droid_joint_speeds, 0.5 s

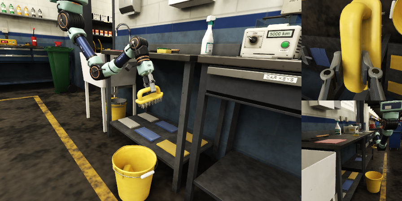R joints -20 33 95 -9 -102 -70, 563 166 730, 45 0 -89, -89 7 -45, 24. Torso joints 13. Base. Camera 1139 -355 905, -71 64 -28, 66 75 5

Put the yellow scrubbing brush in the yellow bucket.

[-0.02, -0.51, 0.07, 0.10, 0.44, 0.01, 1.00, 0.000, 0.000, 0.000, 0.000]
